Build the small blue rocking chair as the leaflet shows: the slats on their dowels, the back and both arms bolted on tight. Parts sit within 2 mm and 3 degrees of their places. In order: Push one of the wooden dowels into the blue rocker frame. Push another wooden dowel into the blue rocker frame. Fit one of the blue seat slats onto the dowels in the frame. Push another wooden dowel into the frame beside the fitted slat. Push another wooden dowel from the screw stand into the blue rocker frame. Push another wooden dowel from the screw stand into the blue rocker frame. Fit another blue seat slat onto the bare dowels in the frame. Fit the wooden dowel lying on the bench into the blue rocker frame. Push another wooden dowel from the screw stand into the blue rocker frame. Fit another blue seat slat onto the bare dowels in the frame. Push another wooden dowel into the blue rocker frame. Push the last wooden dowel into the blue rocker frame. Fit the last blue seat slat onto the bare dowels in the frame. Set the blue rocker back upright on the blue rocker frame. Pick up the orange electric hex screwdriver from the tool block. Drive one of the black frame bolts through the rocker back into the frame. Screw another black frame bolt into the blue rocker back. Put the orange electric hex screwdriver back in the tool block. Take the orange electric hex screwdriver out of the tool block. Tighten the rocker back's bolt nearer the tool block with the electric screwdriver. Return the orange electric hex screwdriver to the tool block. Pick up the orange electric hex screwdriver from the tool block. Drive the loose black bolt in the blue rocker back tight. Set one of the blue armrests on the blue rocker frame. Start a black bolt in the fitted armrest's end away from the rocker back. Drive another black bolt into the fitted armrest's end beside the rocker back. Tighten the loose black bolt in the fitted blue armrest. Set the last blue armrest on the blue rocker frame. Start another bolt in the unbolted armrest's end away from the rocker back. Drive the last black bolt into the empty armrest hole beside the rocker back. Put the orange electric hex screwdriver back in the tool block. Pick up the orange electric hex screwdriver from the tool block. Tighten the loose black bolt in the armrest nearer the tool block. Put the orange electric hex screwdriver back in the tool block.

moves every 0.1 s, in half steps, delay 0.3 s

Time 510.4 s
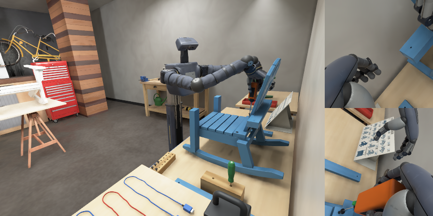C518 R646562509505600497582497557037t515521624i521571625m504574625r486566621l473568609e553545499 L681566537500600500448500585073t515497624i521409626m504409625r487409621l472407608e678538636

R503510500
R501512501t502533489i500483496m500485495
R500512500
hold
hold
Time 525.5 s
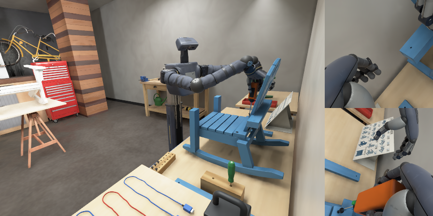C518 R646562508506600496582497557037t515521624i521571626m504574625r486566621l473568609e553545499 L681566537500600500448500585073t515497624i521409626m504409625r487409621l472407608e678538636

R500512500
R500510500
hold
R500510497
hold
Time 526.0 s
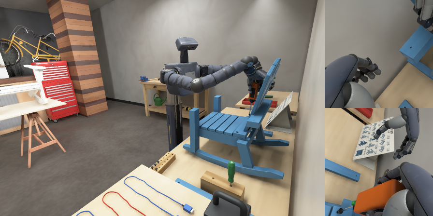C518 R646563509507600496582497557037t515521624i521571626m505575625r486566621l473568609e553546499 L681566537500600500448500585073t515497624i521409626m504409625r487409621l472407608e678538636

hold
hold
R503508497
hold
hold
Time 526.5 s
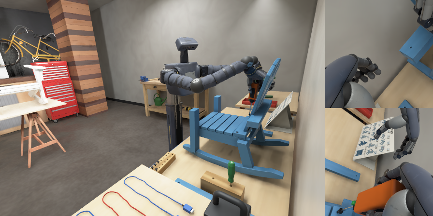C518 R646563509507600496582497557037t515521624i521571626m504574625r486566621l473568609e553546499 L681566537500600500448500585073t515497624i521409626m504409625r487409621l472407608e678538636

R501508501
R499508501
hold
R497508497
R497508497
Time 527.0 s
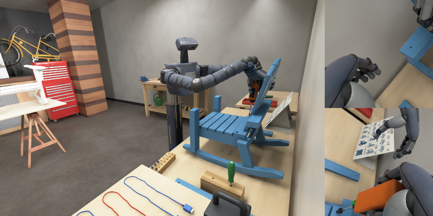C518 R647563509507600496582497557037t515521624i521571626m505575626r486566621l473568609e553546499 L681566537500600500448500585073t515497624i521409626m504409625r487409621l472407608e678538636

R499508496
R500508494
R503508494
hold
R503508500
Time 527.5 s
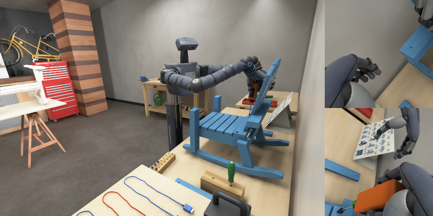C518 R646563509507600496582497557037t515521624i521571626m505575626r486566621l473568609e553546499 L681566537500600500448500585073t515497624i521409626m504409625r487409621l472407608e678538636

hold
R500508500
hold
hold
hold
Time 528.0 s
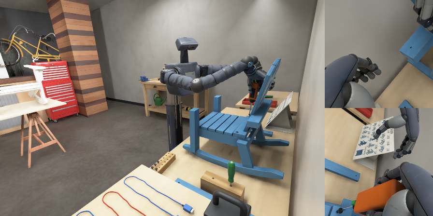C518 R646563508507600496582497557037t515521624i521571626m505575626r486566621l473568609e553546499 L681566537500600500448500585073t515497624i521409626m504409625r487409621l472407608e678538636

hold
R501498499
R500488500
R500482500
R500476500
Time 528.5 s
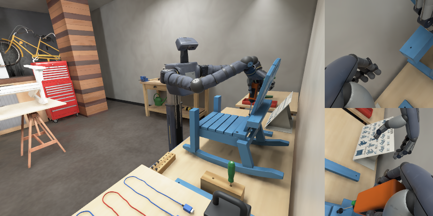C518 R646563509507600496582497557037t515521624i521571626m505575626r486566621l473568609e553546499 L681566537500600500448500585073t515497624i521409626m504409625r487409621l472407608e678538636

hold
R499490501
hold
hold
R489504506500500497500
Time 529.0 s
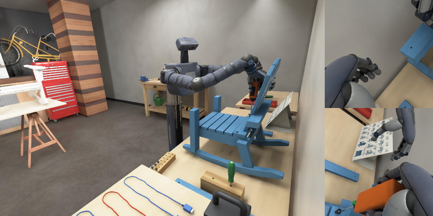C518 R646560508507600496582497557037t515521624i521571626m504574626r486565621l473568609e553544499 L681566537500600500448500585073t515497624i521409626m504409625r487409621l472407608e678538636

R479506510499500496500
R482506507
R492502503
hold
hold
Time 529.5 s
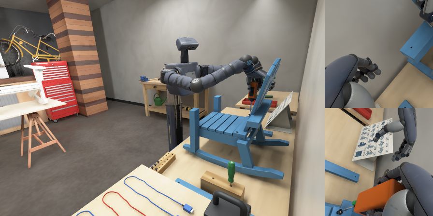C518 R644561509508600496582496557037t515521624i521571626m504574626r486565621l473568609e550547497 L681566537500600500448500585073t515497624i521409626m504409625r487409621l472407608e678538636

hold
R499498501t501530491r501499500
hold
R499500499
hold
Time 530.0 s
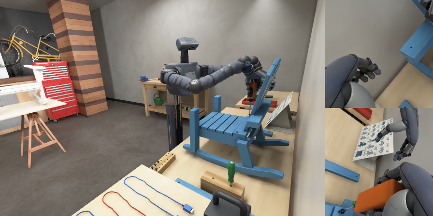C518 R644561510508600496582496557037t515521624i521571626m504574626r486565621l473568609e550547497 L681566537500600500448500585073t515497624i521409626m504409625r487409621l472407608e678538636

R499502499
R500504500
R500506500
R499508501
R499506501
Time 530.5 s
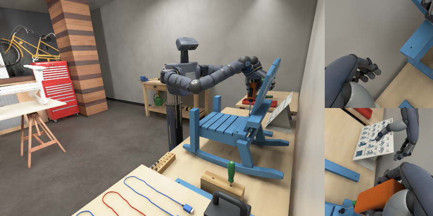C518 R644562509508600496582496557037t515521624i521571626m504574626r486565621l473568609e550547497 L681566537500600500448500585073t515497624i521409626m504409625r487409621l472407608e678538636

R499506499
hold
R500506500
R500506500
hold
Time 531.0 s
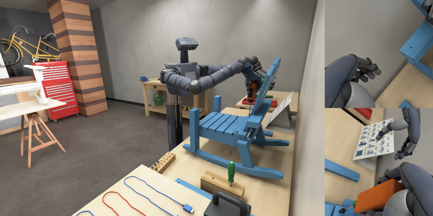C518 R644563509509599495582495557037t515521624i521571626m504574625r486565621l473568609e550548497 L681566537500600500448500585073t515497624i521409626m504409625r487409621l472407608e678538636

hold
R499512499
R499516499
R499518499
hold
